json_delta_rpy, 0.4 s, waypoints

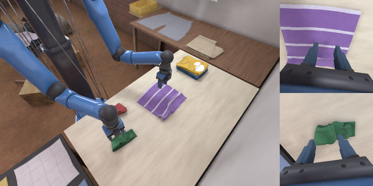R 529 -64 840, 0 -1 -100, 18 98 -1, 60. L 474 377 857, 0 0 -100, 1 100 0, 42. Base. Camera 833 -165 1566, -46 42 -78, 70 72 -2

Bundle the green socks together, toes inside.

{"right": {"position": {"x": -0.6, "y": -4.9, "z": -2.0}}, "left": {"position": {"x": 0.0, "y": 0.2, "z": -0.1}}, "base": {"forward": 0.0, "left": -0.2, "turn_left": 0.0}}
